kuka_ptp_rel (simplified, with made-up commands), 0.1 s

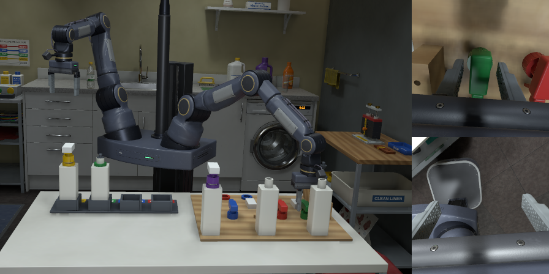R joints -2 -10 6 111 -19 82 11, 307 -258 357, 0 0 -100, 0 -100 0, 110. L joints 64 48 -9 58 -1 56 -39, 263 732 48, 0 0 -100, 50 -87 0, 44. Torso joints 578. Base. Camera 1867 1034 635, -90 -38 -22, -40 91 5

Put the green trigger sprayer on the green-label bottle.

L: GRIP(4.4)
